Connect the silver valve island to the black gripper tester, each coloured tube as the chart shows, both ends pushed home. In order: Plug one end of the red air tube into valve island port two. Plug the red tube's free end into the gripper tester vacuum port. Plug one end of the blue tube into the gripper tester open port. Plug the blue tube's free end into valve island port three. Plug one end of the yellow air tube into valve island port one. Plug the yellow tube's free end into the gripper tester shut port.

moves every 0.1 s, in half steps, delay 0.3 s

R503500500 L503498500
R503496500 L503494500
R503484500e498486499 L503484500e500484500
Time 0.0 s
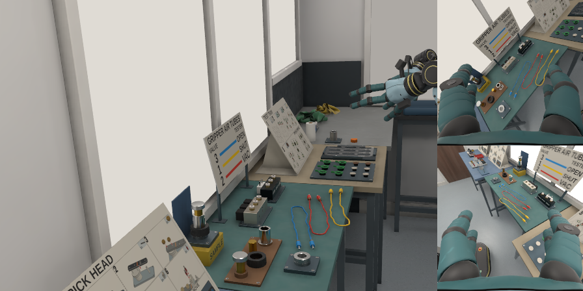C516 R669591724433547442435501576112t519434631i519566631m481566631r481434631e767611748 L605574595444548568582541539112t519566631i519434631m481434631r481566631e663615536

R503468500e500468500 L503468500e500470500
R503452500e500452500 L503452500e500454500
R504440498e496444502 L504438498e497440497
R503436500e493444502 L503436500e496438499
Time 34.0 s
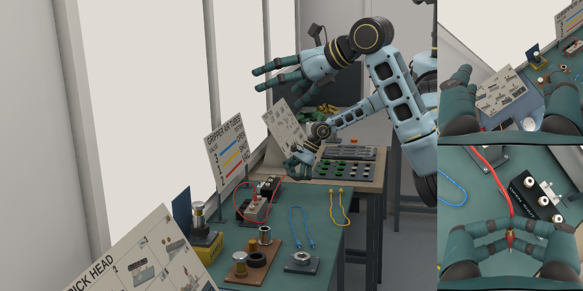C516 R560664703440579490454476585000t519494609i519508609m481510608r481490608e663587707 L532542513427548549568541561112t519566631i519434631m481434631r481566631e604584473

R481470531497518547500
R480468530494518545500e496496502
R481468529490520543500e489496501
R478466529486522541500
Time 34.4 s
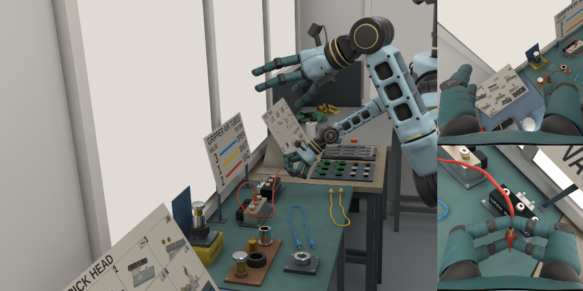C516 R557659709420559495470466589000t519494609i519508609m481510608r481490608e667588706 L532542513427548549568541561112t519566631i519434631m481434631r481566631e604584473

R479470524482522540500
R481474523478522536500
R481480523476522535500
R480486520473524532500
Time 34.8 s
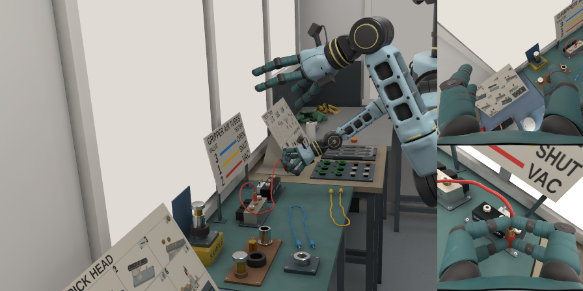C516 R553654713408540502487466593000t519494609i519508609m481510608r481490608e666587707 L532542513427548549568541561112t519566631i519434631m481434631r481566631e604584473

R480494517474524531500
R483500514474522528500
R484506513478518523500
R488508511482514519500
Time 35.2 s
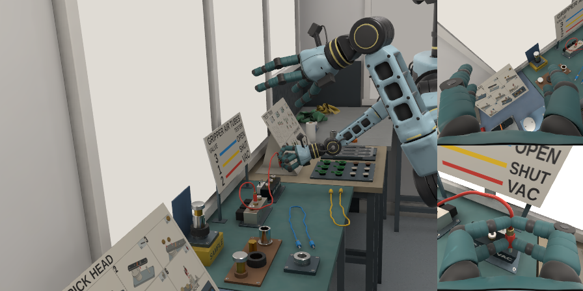C516 R548649718403520511507481598000t519494609i519508609m481510608r481490608e662593703 L532542513427548549568541561112t519566631i519434631m481434631r481566631e604584473

R491510508487512515500
R493510505491508511500
R496508502494506508500
R499504502
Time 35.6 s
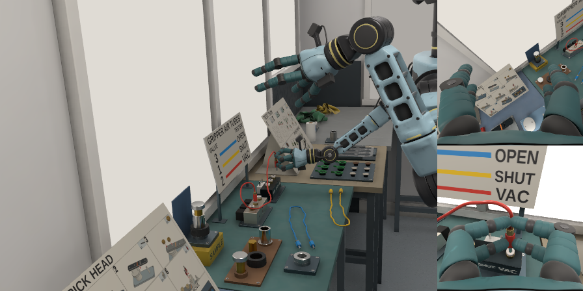C516 R545650720402508519519495598000t519494609i519508609m481510608r481490608e658598700 L532542513427548549568541561112t519566631i519434631m481434631r481566631e604584473

hold
hold
R500506503
R498514506
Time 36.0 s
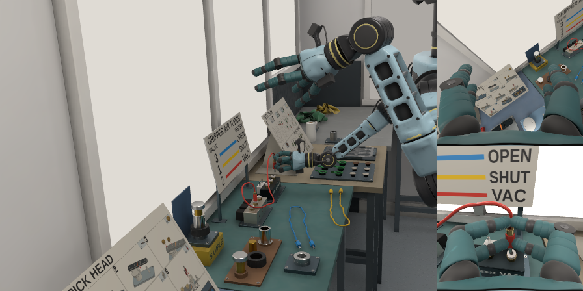C516 R544652721403505522522500597000t519494609i519508609m481510608r481490608e656600698 L532542513427548549568541561112t519566631i519434631m481434631r481566631e604584473

R495516506
R497514503
R499510502
R499508502
